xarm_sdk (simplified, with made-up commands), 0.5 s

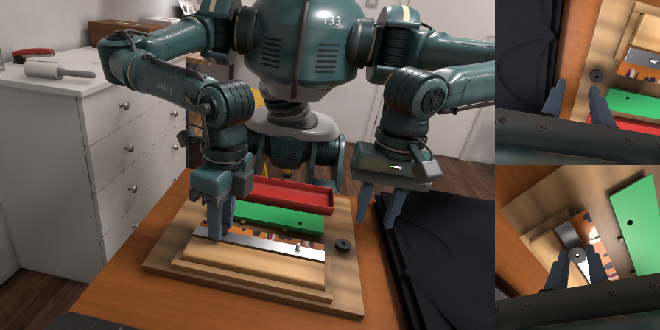R 515 -70 56, 0 1 -100, -96 26 0, 26. L 458 176 91, 0 0 -100, 0 -100 0, 35. Base. Camera 936 34 400, -88 -14 -46, -20 98 8
right.set_servo_cartesian([514.9, -70.0, 56.3, -179.9, 0.5, -105.2])
right.set_gripper_position(198)
left.set_servo_cartesian([458.1, 176.1, 90.8, -180.0, -0.1, 0.0])
left.set_gripper_position(267)
base.move(0.0, 0.0, 0.0)

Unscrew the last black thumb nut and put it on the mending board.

right.set_servo_cartesian([515.1, -70.1, 56.3, -179.9, 0.5, -58.7])
right.set_gripper_position(174)
left.set_servo_cartesian([457.9, 175.9, 91.1, -180.0, -0.1, 0.0])
base.move(-0.2, 0.2, 0.0)
